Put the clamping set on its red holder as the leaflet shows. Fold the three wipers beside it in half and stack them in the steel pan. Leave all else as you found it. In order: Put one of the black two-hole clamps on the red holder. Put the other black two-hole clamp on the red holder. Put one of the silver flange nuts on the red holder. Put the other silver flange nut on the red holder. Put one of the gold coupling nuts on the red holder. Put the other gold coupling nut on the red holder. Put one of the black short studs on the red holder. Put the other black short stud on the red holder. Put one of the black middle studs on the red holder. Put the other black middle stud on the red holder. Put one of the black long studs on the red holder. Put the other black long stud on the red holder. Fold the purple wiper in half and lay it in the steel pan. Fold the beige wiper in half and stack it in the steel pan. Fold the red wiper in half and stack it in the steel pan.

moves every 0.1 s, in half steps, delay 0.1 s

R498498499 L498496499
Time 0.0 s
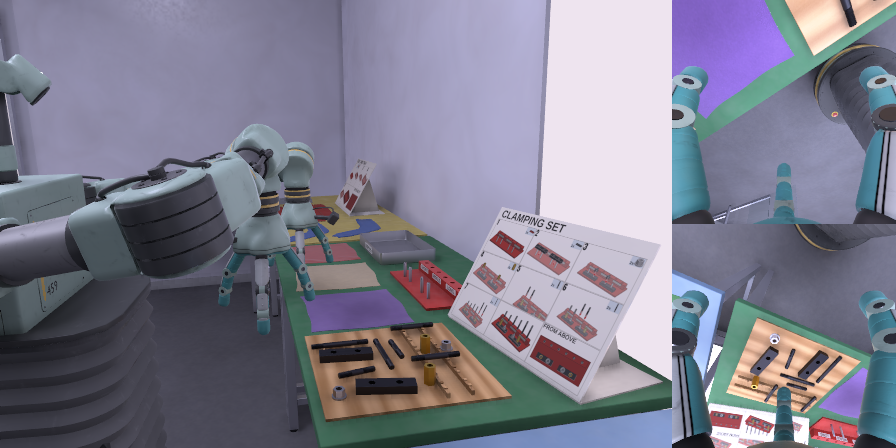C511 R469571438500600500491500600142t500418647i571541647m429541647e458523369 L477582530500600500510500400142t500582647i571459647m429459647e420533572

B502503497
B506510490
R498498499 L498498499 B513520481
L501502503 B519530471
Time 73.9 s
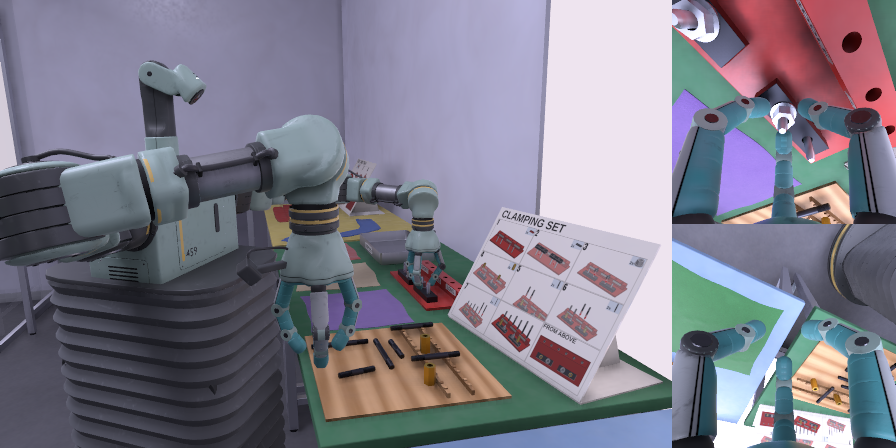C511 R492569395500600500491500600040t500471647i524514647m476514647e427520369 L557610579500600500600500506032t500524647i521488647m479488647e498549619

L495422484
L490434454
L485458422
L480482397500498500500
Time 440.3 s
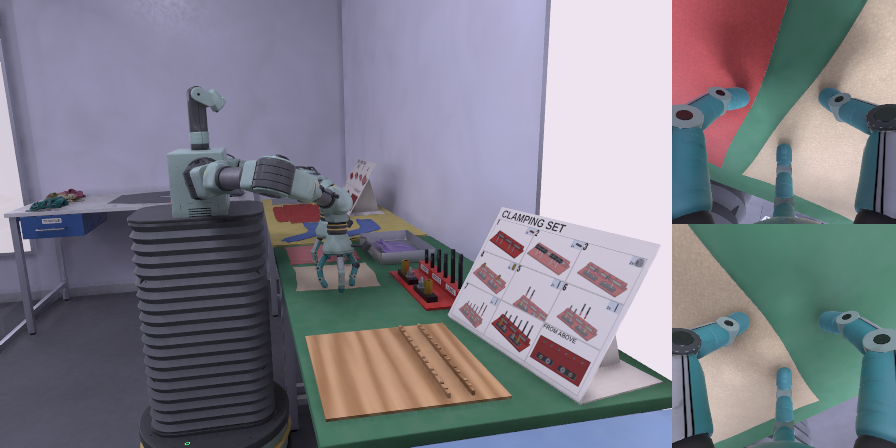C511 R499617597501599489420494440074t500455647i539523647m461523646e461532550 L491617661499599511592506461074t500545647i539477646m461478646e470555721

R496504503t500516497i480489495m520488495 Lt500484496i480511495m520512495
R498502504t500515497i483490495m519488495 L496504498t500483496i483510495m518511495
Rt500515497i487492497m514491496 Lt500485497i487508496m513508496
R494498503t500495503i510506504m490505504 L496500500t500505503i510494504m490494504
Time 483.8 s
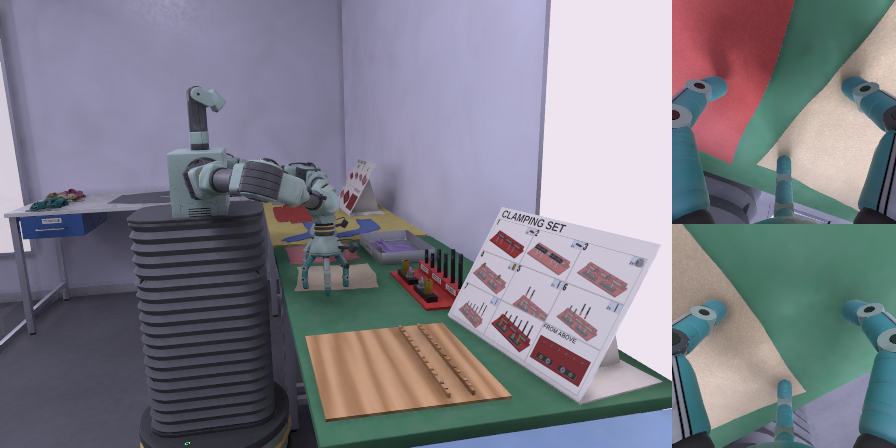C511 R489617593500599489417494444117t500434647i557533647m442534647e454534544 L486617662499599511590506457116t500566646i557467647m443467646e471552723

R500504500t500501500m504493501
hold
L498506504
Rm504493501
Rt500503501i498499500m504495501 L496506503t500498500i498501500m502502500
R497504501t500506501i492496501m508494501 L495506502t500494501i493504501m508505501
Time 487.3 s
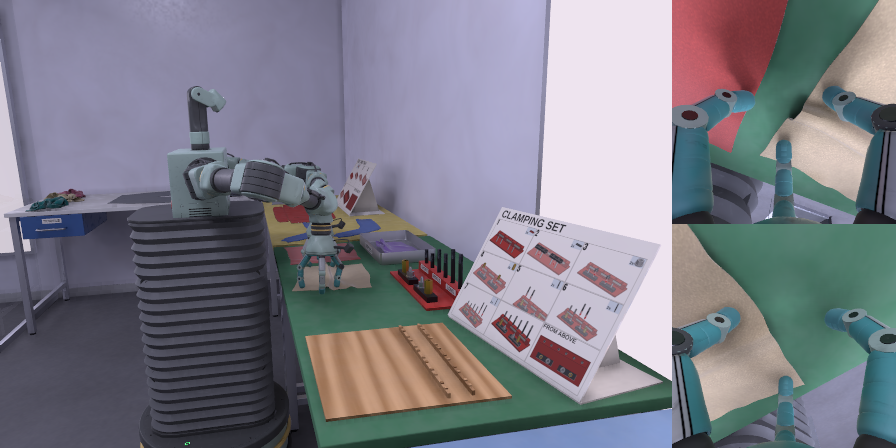C511 R486617595496599489417491444092t500447646i543525647m450531647e454533545 L483617659495599511590509457070t500549646i535480646m465480646e471551721

Rt500501500i505503500m499500500 Lt500503501
R498502499m491505501 Lt500504501
Rt500492501 L500504504501498503500
Rt500492501 Lt500505500
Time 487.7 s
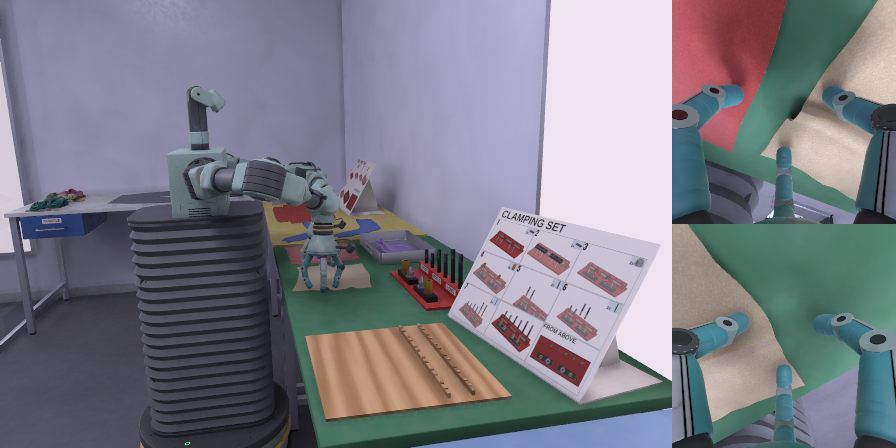C511 R486617595495599488418489444073t500454646i538522646m462522647e455533546 L483617659494599511589510456084t500548646i544475646m456475646e471551721

Rt500492501 Lt500506500
R499498502500500500500t500491501 L499498502500500500500
Rt500490501
Lt500506501
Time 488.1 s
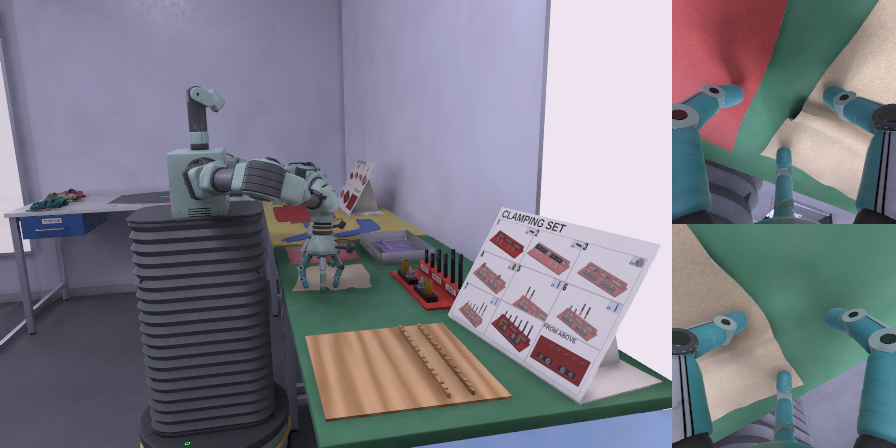C511 R486617595495599488418489444083t500453646i544525646m456525647e455533546 L483617659494599511590510457084t500549646i544475646m456475646e471551721

Rt500491500
hold
R501496503498500499500 L497496501501500498500
R499490502500500496500 L497490501500500496500
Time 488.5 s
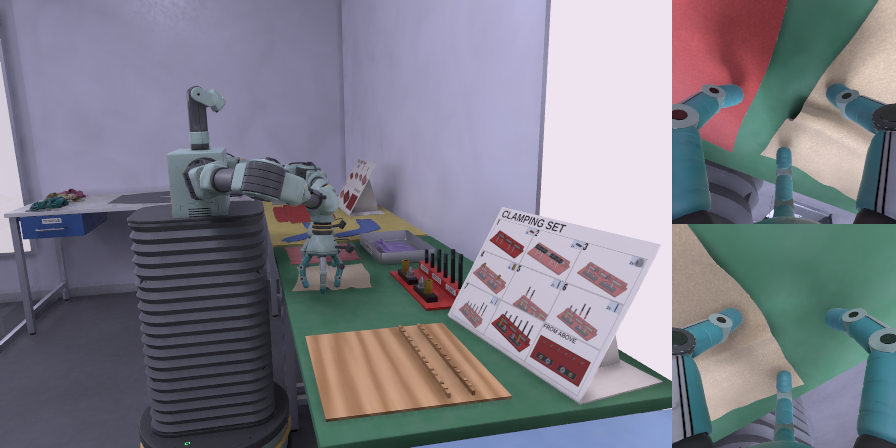C511 R486617595496599488418490444087t500448647i544525646m456525647e455533545 L483617660494599511590510457086t500553647i544475646m456475646e471551722

R499484502499500493500 L497484501502500492500t500501499
R497480501500500491500t500502500 L496480503500500491500t500498499
R496482503500500491500t500505500 L495482502500500491500t500497499
R495488502t500506500 Lt500497500
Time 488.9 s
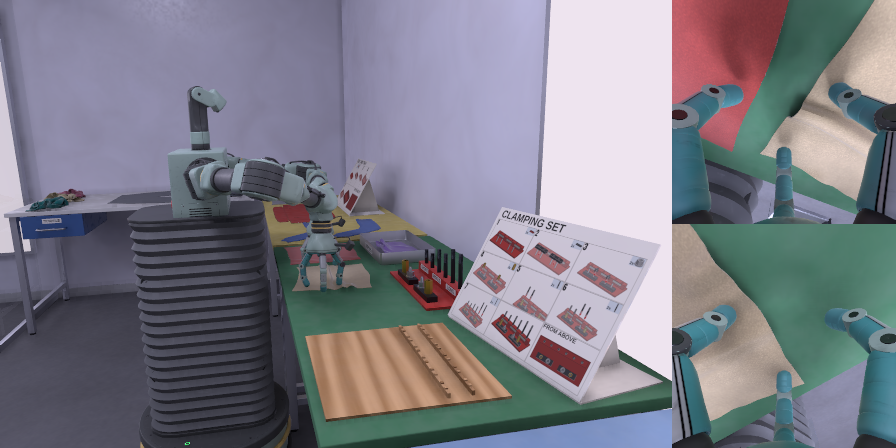C511 R487615595499599488417492444090t500443647i544525646m456525647e454533545 L483615660498599511590507457087t500554647i544475646m456475646e471549722

hold
hold
hold
hold
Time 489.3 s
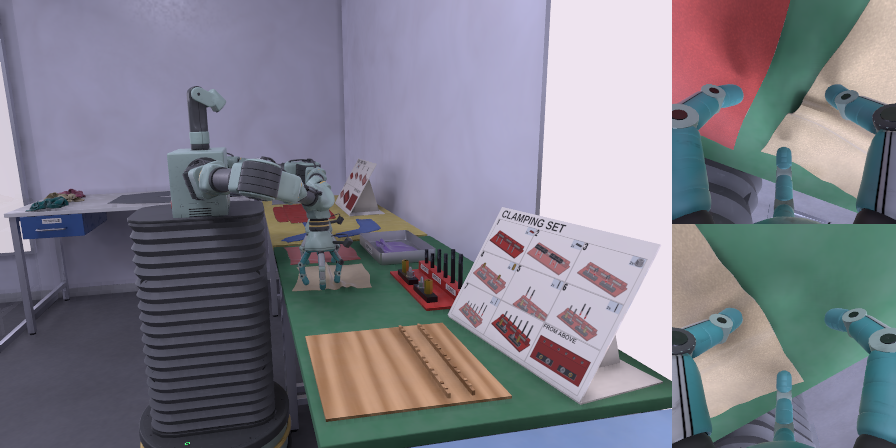C511 R486614595501599488417494444086t500448647i544525646m456525647e453533544 L483614660500599511590505457085t500551646i544475646m456475646e471548722

R500496500t500498500i502501500m498501500 L499496502502500501500t500502500i502499500m498499500
R500496500499500502500t500496500i504502500m496502500 Lt500504500i504498500m496498500
R503496499 L500496504502502501500
R503496499t500497500i503502500m496502500 L502496505t500503500i503498500m497498500
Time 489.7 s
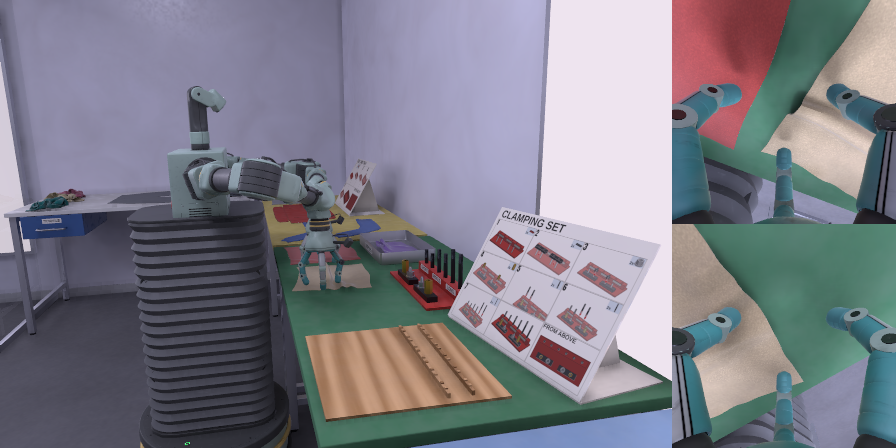C511 R486614595501599488417494444089t500447647i545526647m455526647e453533544 L483614660500599512590505457089t500553647i545474646m455474646e471548722

R503496499t500497500i503502500m497502500 L502496505501500503500t500503500i503498500m497498500
R501494498t500496500i503502500m496502500 L502496505t500504500i503498500m497498500
R501494498t500496500i503502500m497502500 L500496504t500504500i503498500m496498500
R501496498499500502500t500497500i503502500m497502500 L500496504t500503500i503498500
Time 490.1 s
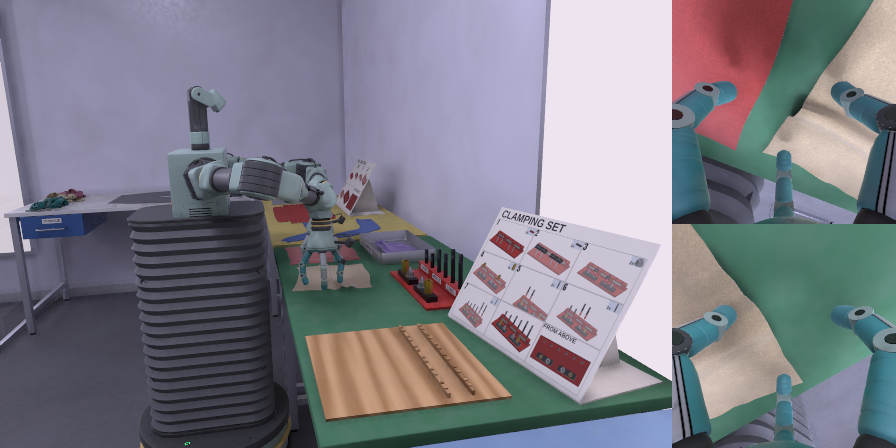C511 R487614594500599488417493444098t500443647i549528647m451528647e453532544 L484614660499599513590507457097t500557647i549472646m451472646e471547722

R503496499t500497500i503502500m497502500 L500496504t500504500i503498500m497498500
Ri503502500 L500496504499500502500
R502496501t500496500i504502500m497502500 L502496505t500504500i504498500m496498500
R501496498 Lt500502500i502499500m498499500
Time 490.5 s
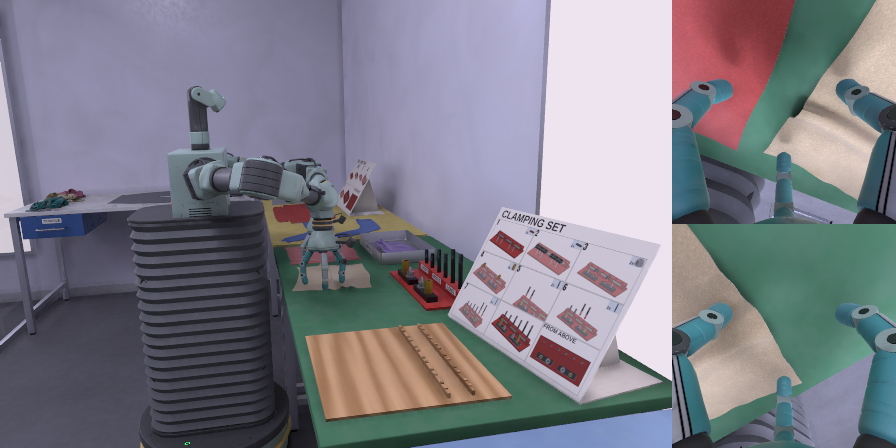C511 R488614594499599488417492444106t500439647i553531647m447531647e453532544 L484613661498599512590507457106t500562647i552470647m447470647e471547722

R501496498t500496500i504502500m496502500 L500496504t500504500i504498500m496498500
R501496498 L500496504
R500500500501500503500 L501500503499502502500
R500502500 L501504503
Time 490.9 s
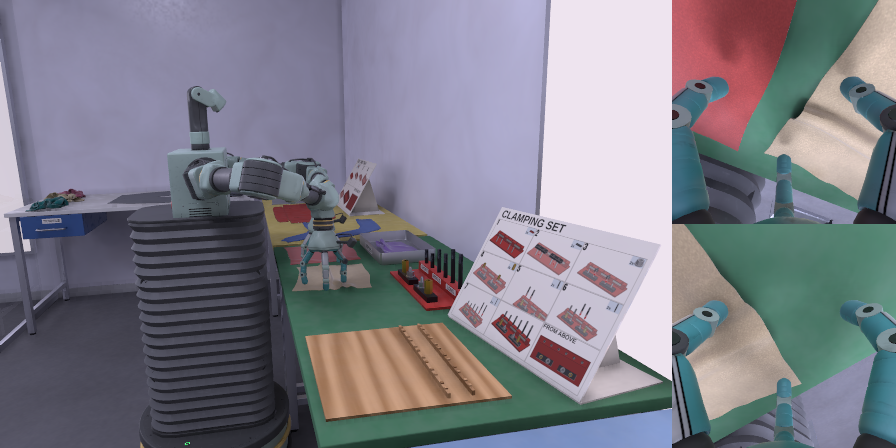C511 R488613593499599488417492444114t500435647i557533647m444533647e453532544 L485613661497599512590508457114t500565647i556468647m444468647e471547723

R499506502 L499508502501500503500
R499506502499500502500 L499508502501500503500
R499508502498500504500 L497508501
R497508501 L497508501499500502500
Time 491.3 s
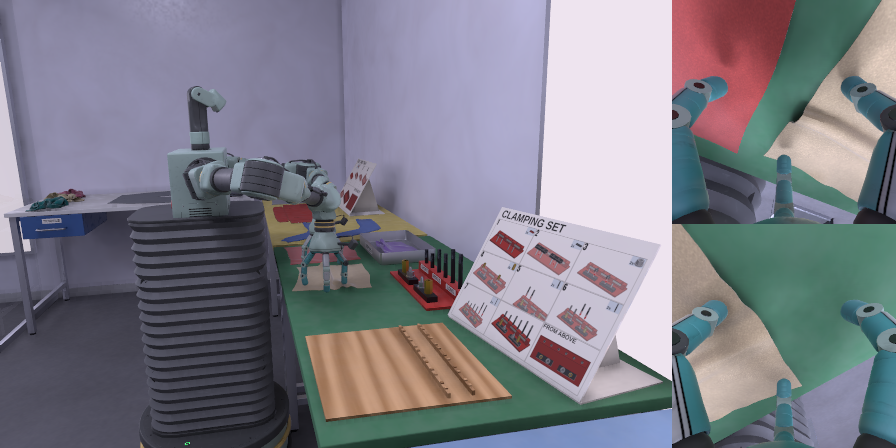C511 R489615593498599488417492444115t500435647i557533647m443533647e454532545 L485615661496599512590509456115t500566647i557467647m443467647e471548722

R497508501 L497508501499500502500
R497506501501500503500 L499508502498500504500
hold
R499500502
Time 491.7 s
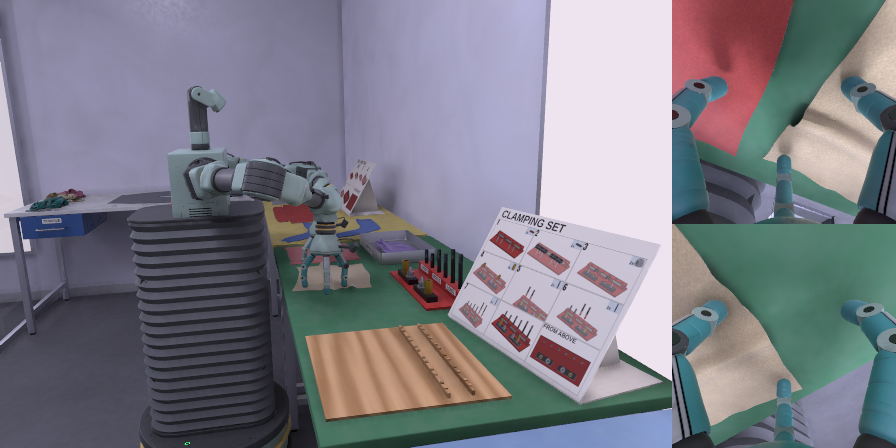C511 R489617593496599488418490444115t500434647i557533647m443533647e455533545 L485617661494599512589511456114t500566647i557467647m443467647e471550722

L496500503
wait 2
R501498503t500499500 L502500501
R504498502 L506498501
R505498503 L511498501502500501500
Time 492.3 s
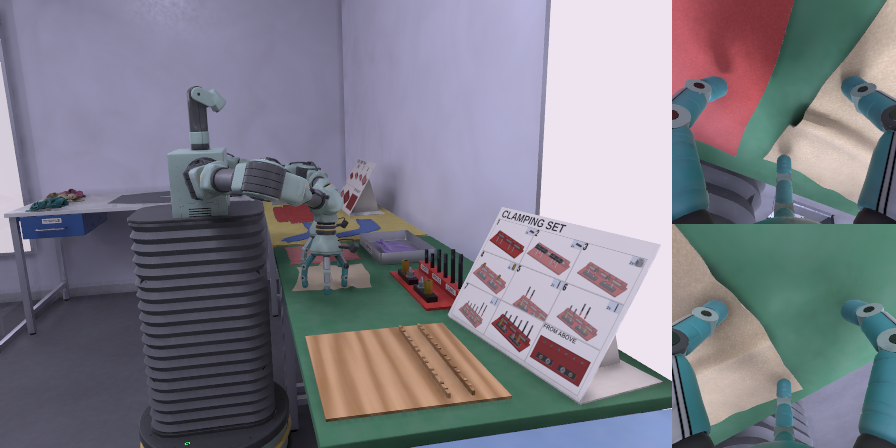C511 R489617593496599488418490444115t500435647i557533647m443533647e455533545 L485617661494599511589510456115t500566647i557467647m443467647e471551723

R506498501t500498499 L512500504
R506498501t500497499 L512500502t500502500
R506498501 L513500505
R505498503 L514500503t500504500
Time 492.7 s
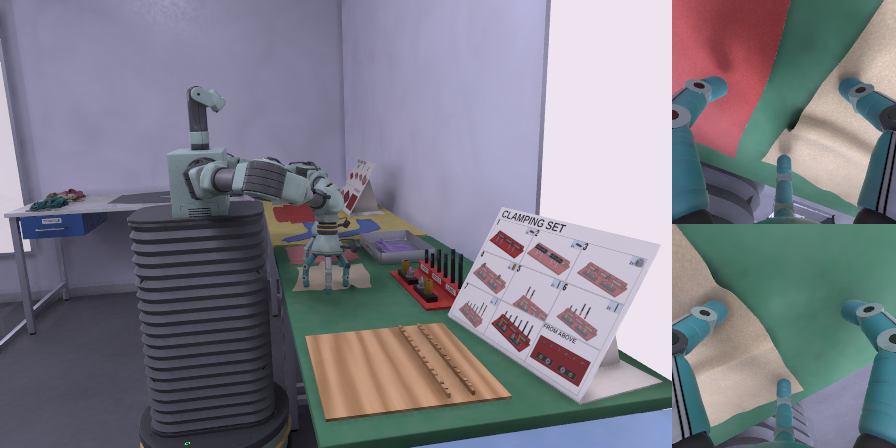C511 R490617593496599488418490444115t500434646i557533647m443533647e456533546 L487616661494599512589511456113t500563647i557467647m443467647e471551722

R505498503 L513500505t500505499
R505498503 L514500503t500505499
R505498503 L512500502t500506499
R505498503 L512500502
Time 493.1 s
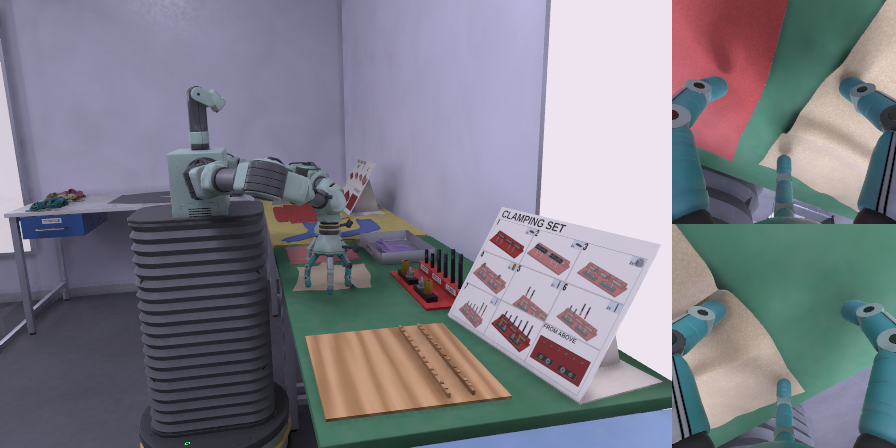C511 R491617593496599488418489444116t500434646i557533647m443533647e456533547 L489617661494599512589511456114t500564647i557467647m443467647e471551721

R505498503 L512500504
R504498502t500499501
hold
L501500503
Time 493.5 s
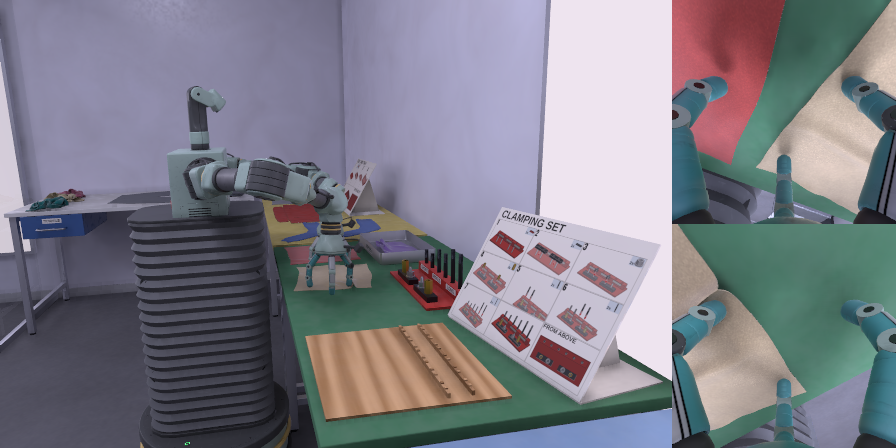C511 R492617594496599488418490444115t500434646i557533647m443533647e457533547 L491617662494599512589511456115t500566646i557467647m443467647e471551721

Lt500503500
hold
L499500502500498500500
R497500501498500499500 L499502502501498498500
R497502501498500495500t500498499 L499504502500498496500
R497504501499500493500 L499504502501498494500t500502500
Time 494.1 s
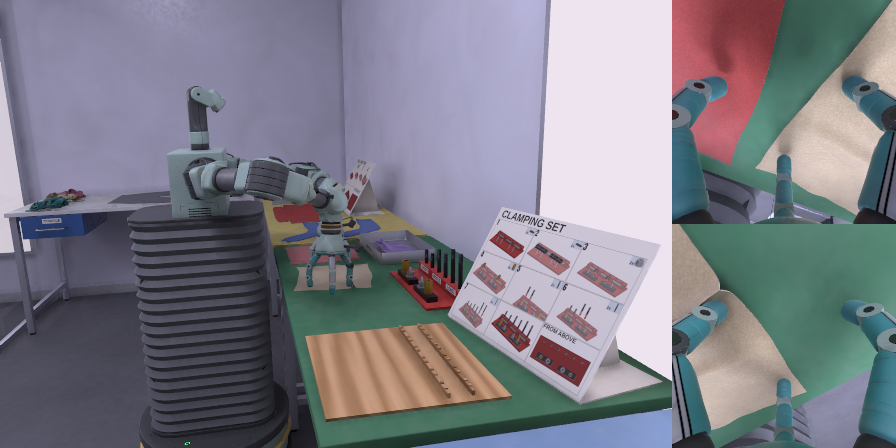C511 R492616594496599488418490444115t500435647i557533647m443533647e457533547 L491617662495599512589510456115t500567646i557467647m443467647e471551721

R496504500499502493500 L496504503502500492500
L498504504
hold
L499502502500498500500
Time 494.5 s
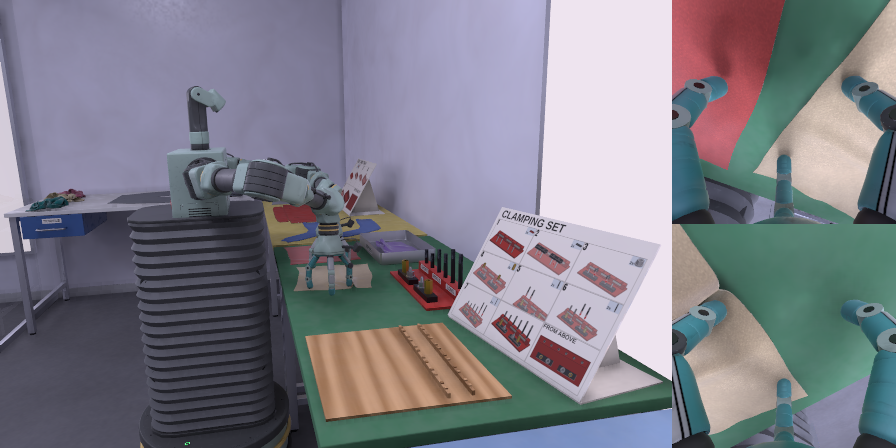C511 R492617594500599488417493444115t500434646i557533647m443533647e456534546 L491617662499599512590506456115t500566647i557467647m443468647e471551721

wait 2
R500500500
R500502500 Lm499500500
R500504500m499500499 L498504504
hold
R498504499m499500500 Lt500502500
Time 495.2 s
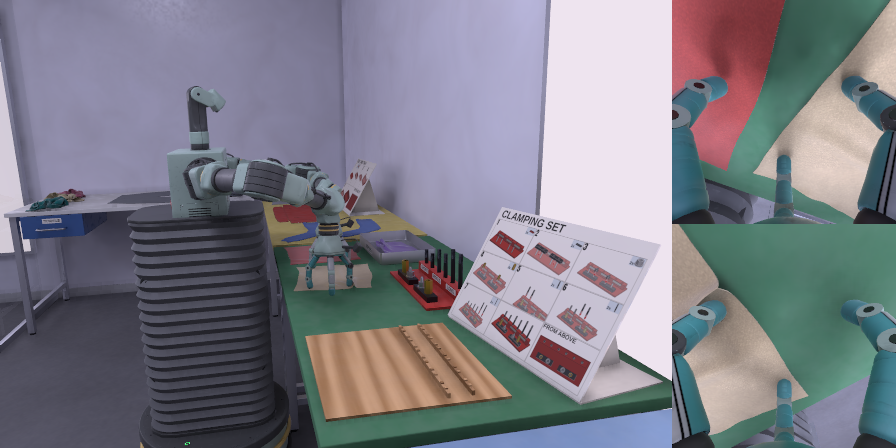C511 R492617594500599488417493444116t500434646i557533647m443533647e456534546 L491617662499599512590506456115t500566647i557467647m443467646e471551722

R498504499498500499500t500499500 L501506503m499499500
hold
R498506499
Rt500500501 Lt500502500
hold
Rm499499501
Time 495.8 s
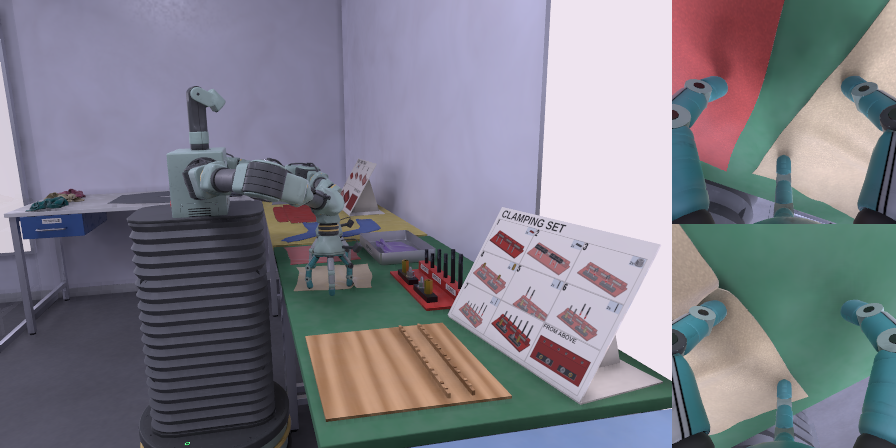C511 R492617594500599488417494444116t500434647i557533647m443533646e456534546 L491617661499599511590505456115t500566647i557467647m443467646e471552722

Lm498500501
hold
hold
Rt500499500 L498506504m498500500
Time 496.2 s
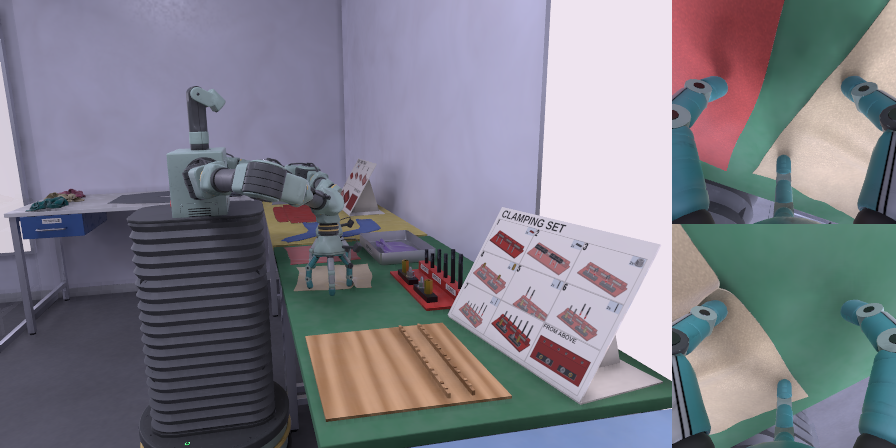C511 R492617594500599489417494444116t500434647i557533647m443533647e456534546 L491617662499599511590506456115t500566647i557467647m443467647e471552722

R498504499497500501500
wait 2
Rm499499500
hold
Rt500499499 Lt500501499
Rt500500499 Lt500498500i499501500m501501500
R495504502t500506500i492496501m508495501 L496506503t500494501i492504501m507504501
R492504503t500513501i484491501m516490501 L493504501t500487501i484509501m515509501
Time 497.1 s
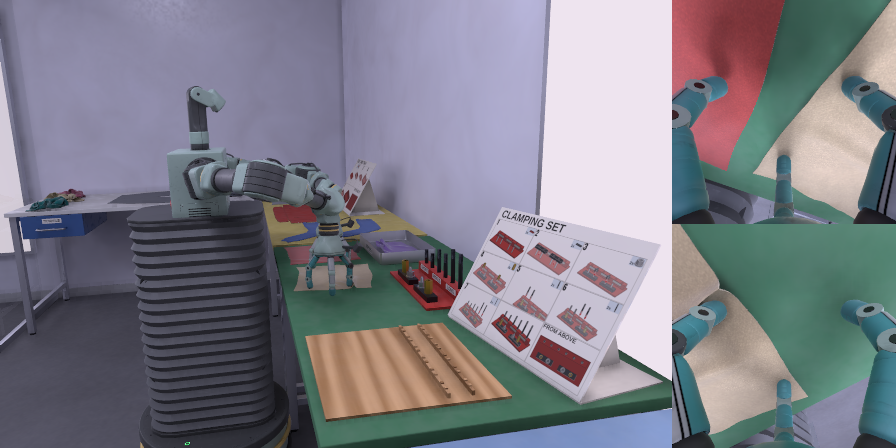C511 R492617594500599489418493444116t500434646i557533647m443533647e456534546 L491617662499599511590506456115t500566646i556468647m443467647e471552722

R490504502t500518501i478488500m522487500 L491504500t500482501i479512500m522513500
R490504502t500517501i482490499m522487500 L489506499t500481500i482510499m522513500
R491506500t500517499i487492497m520488498 L491506500t500483499i486508498m519512498
R488506501t500512499i494496498m512493498 L491506500i494504498m513508498
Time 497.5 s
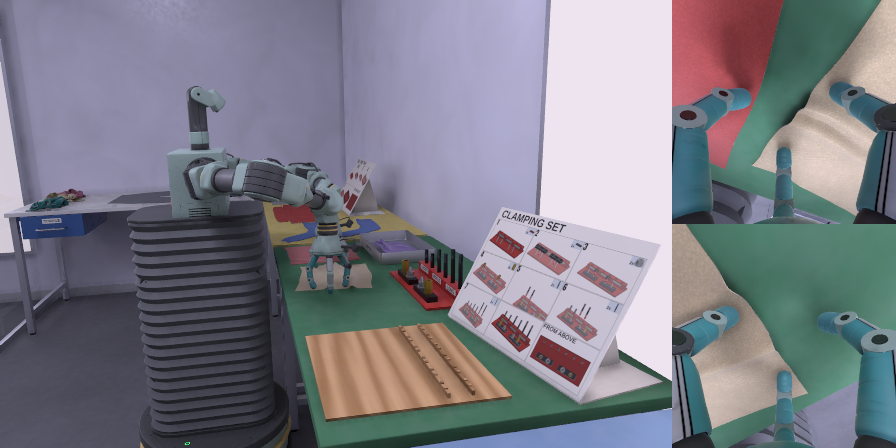C511 R492617594500599489417494444079t500446647i536521647m459524647e456534546 L490617661499599511590506457081t500553647i535479647m456474647e471552721

R488506501t500506499i502501499m504498499 L490506502t500495499i502499499m506504499
R486504502t500501500i509505501m493504501 L488504501t500501500i510494501m496497500
R484502501t500495500i515509501m486508501 L487504500t500506500i516491501m488492501
R483502502t500501500i508505501m490505501 L485504499t500499501i508495501m492494501
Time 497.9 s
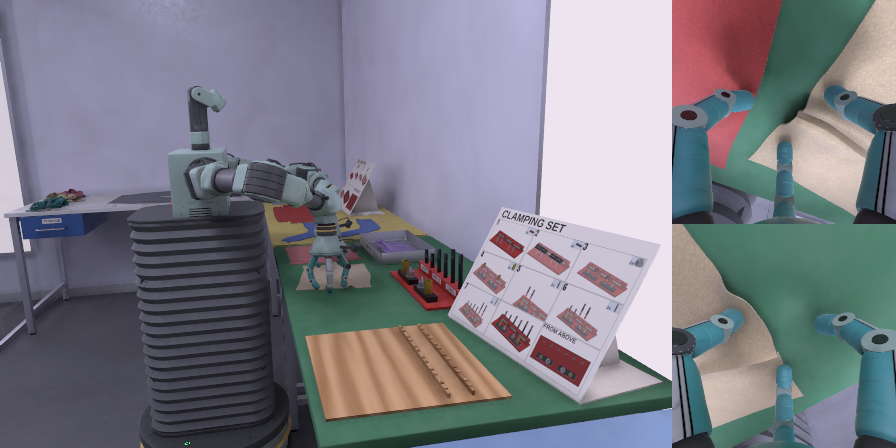C511 R491618595501599488417494444073t500449646i537521646m466520645e455534546 L490618661500599512590505457073t500551646i537479646m464480646e471551721

R485504503t500498500i507504500m487508501 L486504497t500502501i506496500m489492501
R486504504t500502500i501500500 L487504495t500499501i501500500m490493501
R486504504m488507501 L485506494t500499500m490493501
R485504503t500504500i498499500m493504501 L483506493t500496500i498501500m495497501
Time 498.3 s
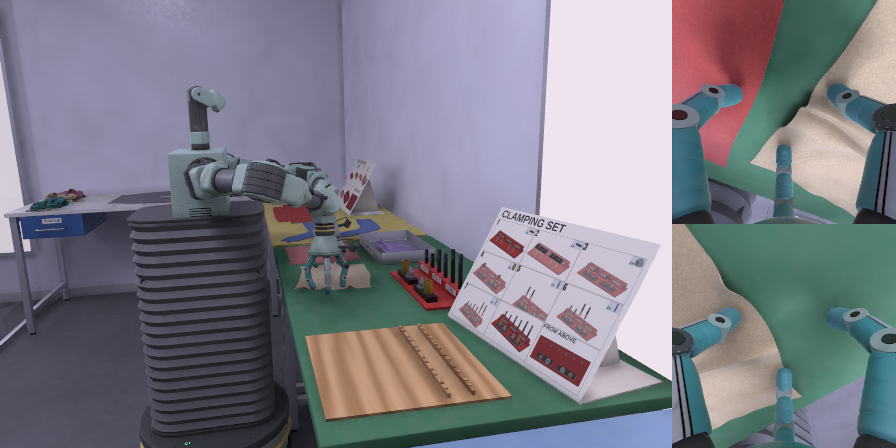C511 R490618595501599488417494444084t500447646i545526646m461523646e455534545 L489617661500599512590505457084t500553647i545474647m460476646e471551721

R485504503t500505500i495497500m504497501 L483506493t500495500i494503500m506503500
R483504502t500509500i489494499m510494499 L482506495t500489499i486508498m513508498
R483504502t500515499i483491498m516490497 L484506496t500483498i480512496m519512496
R486504502t500517498i483490497m518490496 L486506497t500482497i483510496m518511495
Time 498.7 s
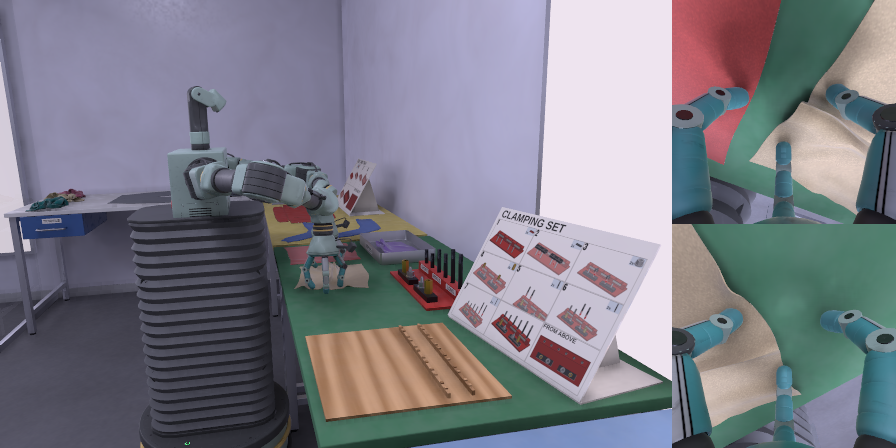C511 R488618595501599488417494444073t500450646i538522646m466520646e455534545 L488618660500599512590505457071t500551647i536479646m467481645e471551721

Rt500514498i490494498m511494498 Lt500498501i508495502m489494502
Rt500497501i511506502m484509503 Lt500504501i514492503
R493502501t500492502 Lt500507502
Rt500491502 Lt500507501m489494501
